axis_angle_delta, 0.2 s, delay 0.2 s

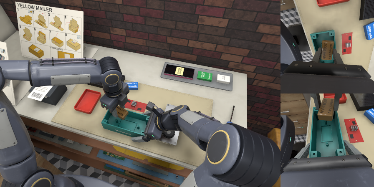R 409 -17 830, -3 72 -70, 100 4 0, 109. L 416 74 902, 0 0 -100, 98 -20 0, 37. Base. Camera 69 -184 1542, 56 25 -79, 37 -93 -4

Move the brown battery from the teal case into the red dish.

right position: 0.1 -0.3 0.4; rotation: 1.00 0.00 0.00 0.1; gripper: 11.0
left position: 1.0 4.4 0.0; rotation: -0.01 -0.01 -1.00 17.4; gripper: 0.0
base: 0.0 0.0 0.0
